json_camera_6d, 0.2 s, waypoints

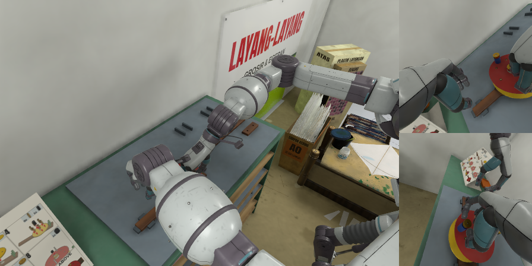R -20 172 943, -7 78 63, -84 29 -45, 8, tips 11 38 133, 40 76 135, 9 55 88. L -181 184 831, -6 78 62, 64 50 -58, 34, tips 21 -31 153, 34 -85 154, 9 -86 154. Base. Camera 1677, 7 -78 -63
{"right": {"position": [-0.020, 0.172, 0.943], "rotation": [0.536, 0.559, -0.633, -0.842, 0.292, -0.454], "gripper": 0.008, "thumb": [0.011, 0.038, 0.133], "index": [0.040, 0.076, 0.135], "middle": [0.009, 0.055, 0.088]}, "left": {"position": [-0.181, 0.184, 0.831], "rotation": [0.765, -0.365, 0.531, 0.642, 0.505, -0.577], "gripper": 0.034, "thumb": [0.021, -0.031, 0.153], "index": [0.034, -0.085, 0.154], "middle": [0.009, -0.086, 0.154]}, "base": [0.000, 0.000, 0.000]}

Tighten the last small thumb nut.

{"right": {"position": [-0.020, 0.172, 0.943], "rotation": [0.535, 0.559, -0.634, -0.842, 0.292, -0.454], "gripper": 0.000, "thumb": [0.013, 0.045, 0.132], "index": [0.038, 0.069, 0.133], "middle": [0.009, 0.055, 0.088]}, "left": {"position": [-0.181, 0.184, 0.831], "rotation": [0.765, -0.365, 0.531, 0.642, 0.505, -0.577], "gripper": 0.034, "thumb": [0.021, -0.031, 0.153], "index": [0.034, -0.085, 0.154], "middle": [0.009, -0.086, 0.154]}, "base": [0.000, 0.000, 0.000]}
